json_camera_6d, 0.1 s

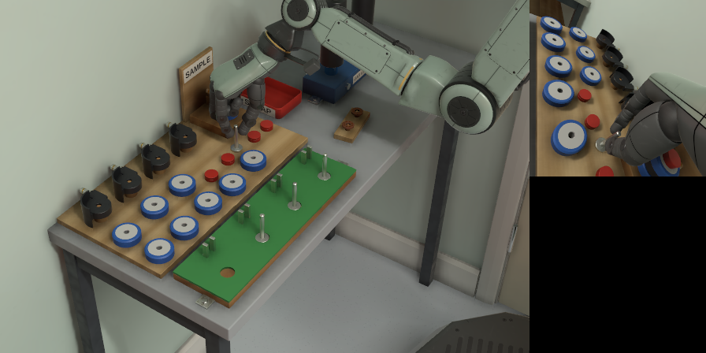R -55 -92 1677, -5 77 63, -96 12 -24, 0, tips 19 43 148, 22 69 150, 8 52 89, -13 48 80. Base. Camera 1071, 0 -77 -64
{"arm": {"position": [-0.055, -0.092, 1.677], "rotation": [0.261, 0.621, -0.739, -0.964, 0.124, -0.236], "gripper": 0.000, "thumb": [0.019, 0.043, 0.148], "index": [0.022, 0.069, 0.150], "middle": [0.008, 0.052, 0.089], "ring": [-0.013, 0.048, 0.080]}, "base": [0.000, 0.000, 0.000]}

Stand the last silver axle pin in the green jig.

{"arm": {"position": [-0.055, -0.092, 1.677], "rotation": [0.261, 0.621, -0.739, -0.964, 0.124, -0.236], "gripper": 0.000, "thumb": [0.019, 0.046, 0.148], "index": [0.023, 0.064, 0.150], "middle": [0.008, 0.052, 0.089], "ring": [-0.013, 0.048, 0.080]}, "base": [0.000, 0.000, 0.001]}
